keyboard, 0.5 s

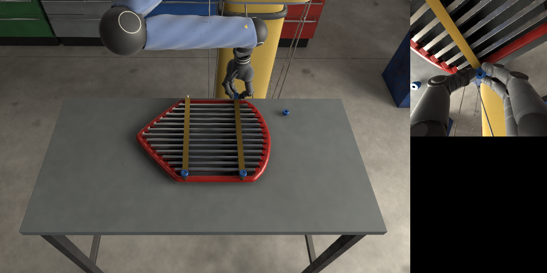R 144 963 916, 0 100 0, -81 0 58, 9, tips 0 -16 175, 15 15 177, -15 16 177. Base. Camera 1881, 1 81 59, 100 -1 0

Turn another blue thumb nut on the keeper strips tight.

> a2 s1 e45 x9
